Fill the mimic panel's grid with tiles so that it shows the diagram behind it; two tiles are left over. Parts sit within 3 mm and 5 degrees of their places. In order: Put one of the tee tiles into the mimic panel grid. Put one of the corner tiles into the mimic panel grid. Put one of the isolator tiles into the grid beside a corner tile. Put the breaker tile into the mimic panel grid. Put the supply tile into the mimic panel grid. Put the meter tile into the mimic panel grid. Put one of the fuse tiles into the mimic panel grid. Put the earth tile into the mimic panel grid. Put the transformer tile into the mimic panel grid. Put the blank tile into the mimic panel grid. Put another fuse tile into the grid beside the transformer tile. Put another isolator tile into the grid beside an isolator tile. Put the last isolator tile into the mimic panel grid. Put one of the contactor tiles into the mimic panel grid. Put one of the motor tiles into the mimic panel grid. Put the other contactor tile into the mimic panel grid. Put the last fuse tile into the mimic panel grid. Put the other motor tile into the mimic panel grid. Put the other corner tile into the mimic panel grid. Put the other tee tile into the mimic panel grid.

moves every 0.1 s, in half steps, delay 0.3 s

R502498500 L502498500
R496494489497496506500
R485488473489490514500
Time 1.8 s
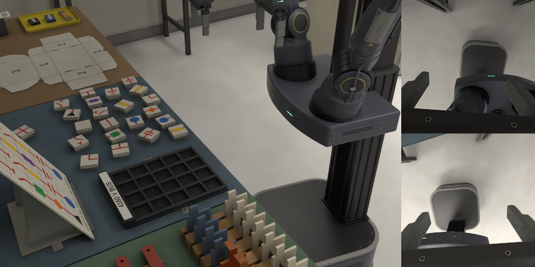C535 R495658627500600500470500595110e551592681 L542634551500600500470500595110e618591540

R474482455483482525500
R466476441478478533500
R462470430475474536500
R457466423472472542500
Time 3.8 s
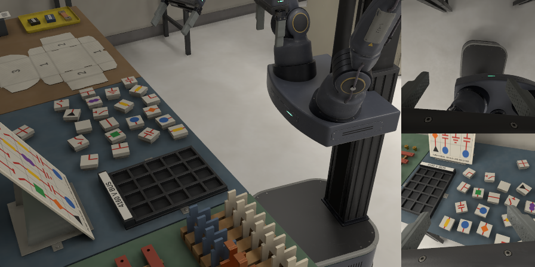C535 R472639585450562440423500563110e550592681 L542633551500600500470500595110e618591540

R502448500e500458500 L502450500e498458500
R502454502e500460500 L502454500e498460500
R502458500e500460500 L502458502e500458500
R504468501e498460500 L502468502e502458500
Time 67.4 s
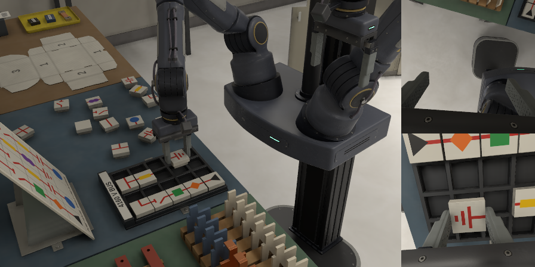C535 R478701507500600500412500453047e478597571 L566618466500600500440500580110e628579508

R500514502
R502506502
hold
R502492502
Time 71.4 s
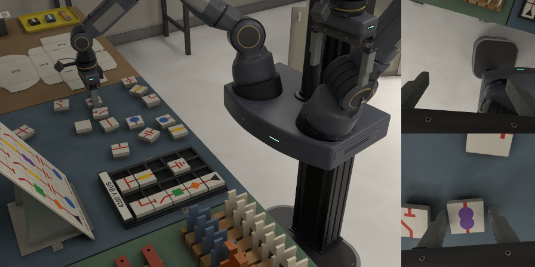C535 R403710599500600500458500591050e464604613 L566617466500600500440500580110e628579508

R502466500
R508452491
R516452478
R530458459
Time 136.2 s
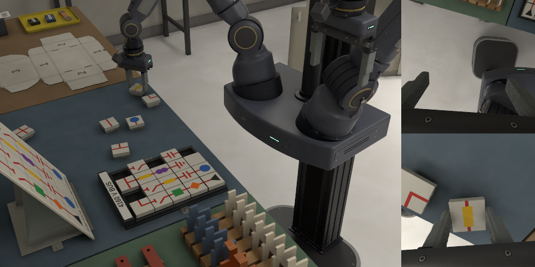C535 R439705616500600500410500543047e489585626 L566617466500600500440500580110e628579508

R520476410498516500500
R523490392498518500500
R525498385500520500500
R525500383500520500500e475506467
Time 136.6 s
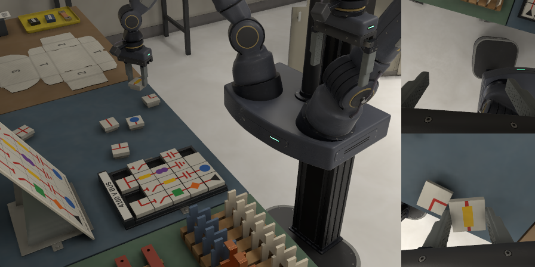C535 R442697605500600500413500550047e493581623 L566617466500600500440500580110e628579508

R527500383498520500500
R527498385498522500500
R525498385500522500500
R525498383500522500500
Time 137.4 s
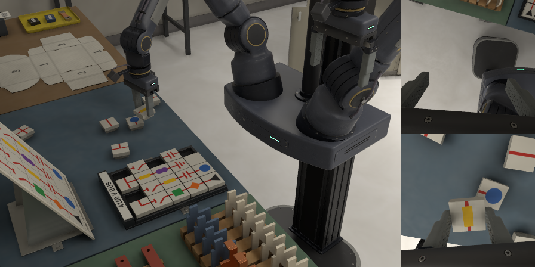C535 R452696554500600501432499573047e483585601 L566618466500600500440500580110e628579508

R526504391500520500500
R524508399498518500500
R519510418498514500500
R512512443498510500500
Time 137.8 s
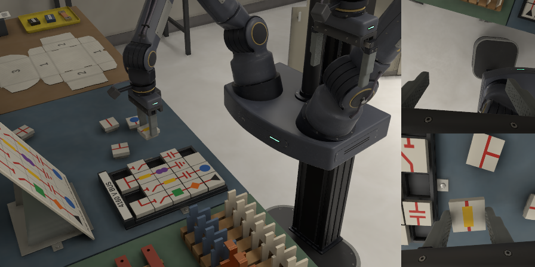C535 R457696532500600500443500582047e481588587 L566618466500600500440500580110e628579508

R508510467498506500500
R502504488
hold
hold
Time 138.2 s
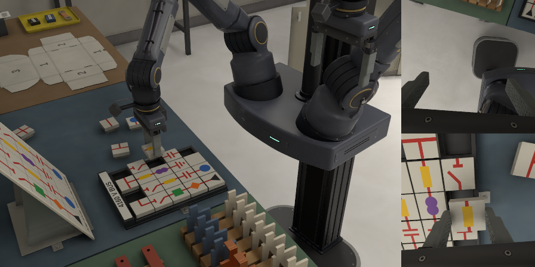C535 R461699513500600500453500588047e481594572 L566618465500600500440500580110e628579508

R502498502
hold
R502500502
R500512502
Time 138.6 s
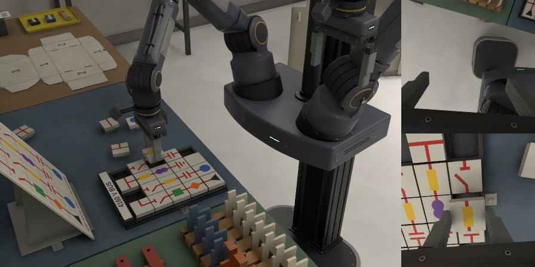C535 R462699512500600500453500588047e481594572 L566618466500600500440500580110e628579508

R500524502
R502526502
R502520502
R502512502
R501508504500502500510
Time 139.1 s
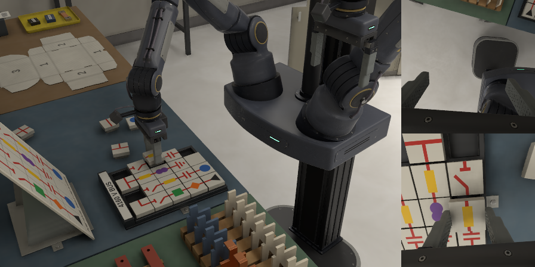C535 R461704512500600500453500588047e480596570 L566618465500600500440500580110e628579508

hold
R500500502
hold
R502496502
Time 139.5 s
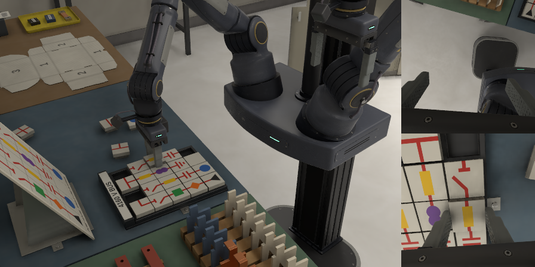C535 R462706512500600500454500589053e480596569 L566618466500600500440500580110e628579508

R502484502
R501470504500498502500
R496464513500490502500
R491466529500480500500
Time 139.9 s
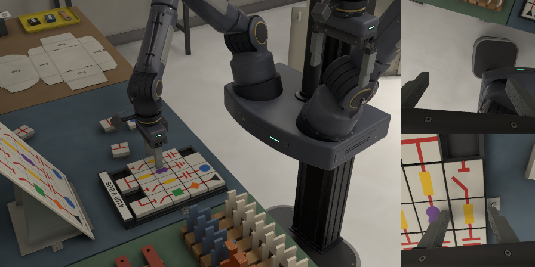C535 R462705512500600500454500589057e480596570 L566618465500600500440500580110e628579508

R483474548500464500500
R478482565500450500500
R471492584500438500500
R467498594500430500500e479494582
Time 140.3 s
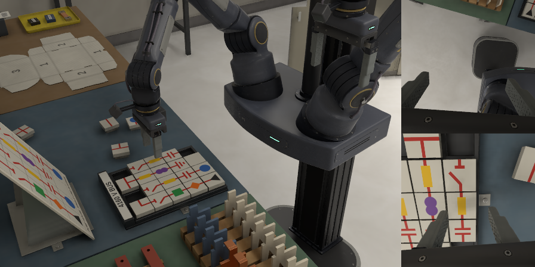C535 R460698516500600500444500583057e481593574 L566618465500600500440500580110e628579508

R466500600500426500500
R466500600500426500500
R466502598500424500500
R466504598500424500500
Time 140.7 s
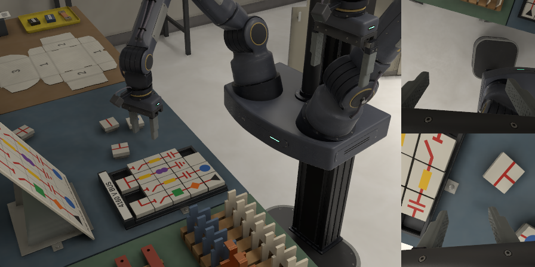C535 R453697534500600500412500547057e477590589 L566618466500600500440500580110e628579508

R470510588500432502500
R474516577500440502500
R482518558502454500500
R487518540502468500500
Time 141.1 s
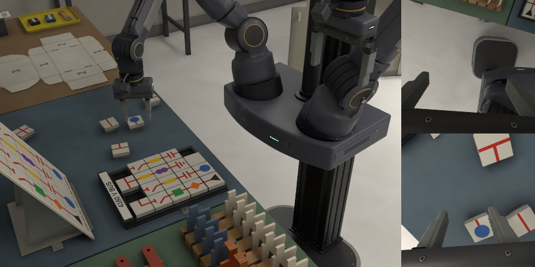C535 R445698555500600499400500494057e477590606 L566618466500600500440500580110e628579508

R494510521500484500500
hold
hold
hold
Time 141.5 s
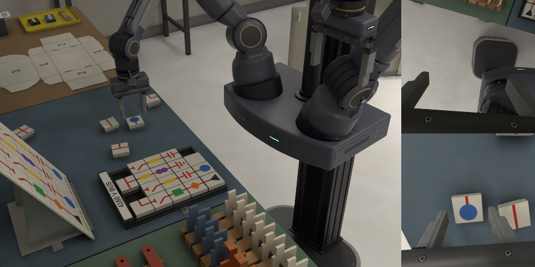C535 R441702566500600500407500464057e476591614 L566618466500600500440500580110e628579508

R502518500
R504536501
R504534501
R502522500500500500480
hold
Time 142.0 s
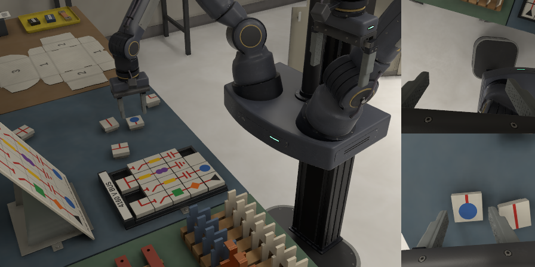C535 R441703566500600500407500464057e475592614 L566617466500600500440500580110e628579508

R502502500
hold
hold
hold
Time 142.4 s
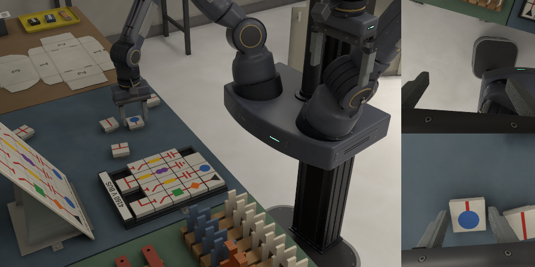C535 R442709566500600500407500464049e472594612 L566617466500600500440500580110e628579508

R502496502
R502478502
R504458501
R512452492500510502500
R522456480500520500500
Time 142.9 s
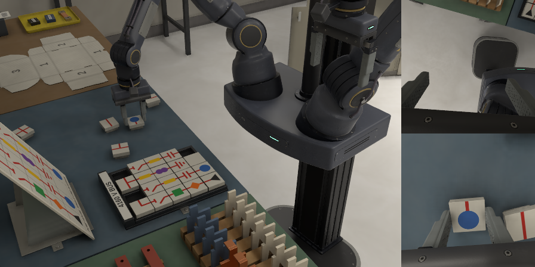C535 R442707566500600500407500464047e473594612 L566618466500600500440500580110e628579508

R535462464500534500500
R550472450500548500500
R564484436500562500500
R574492428500572498500
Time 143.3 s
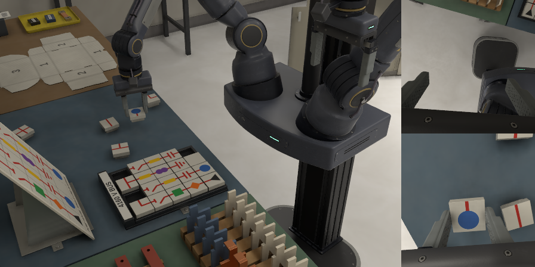C535 R446698562500600500402500478047e479588612 L566618466500600500440500580110e628579508

R574498426500574498500
R577500424500576500500
R577502424500578500500
R576502426498576500500e516498436
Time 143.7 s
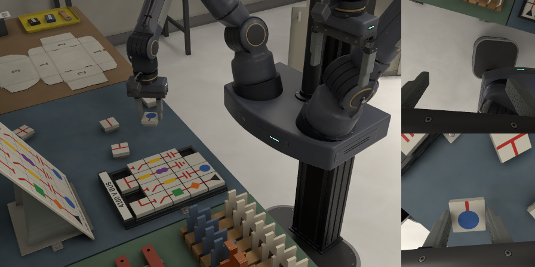C535 R459696549500600500402500521047e481586605 L566618466500600500440500580110e628579508

R567506435498568500500e517502440
R559510443500560500500e519504440
R547512455500546498500
R532510471498530500500
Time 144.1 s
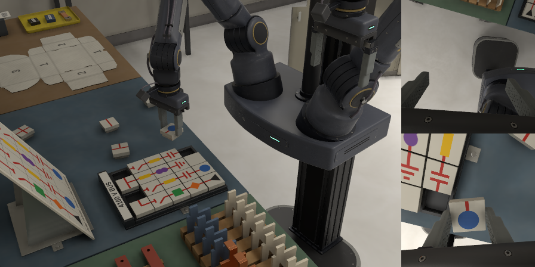C535 R476697531499600500432500573047e486585587 L566618466500600500440500580110e628579508

R517506487498518500500
hold
hold
hold
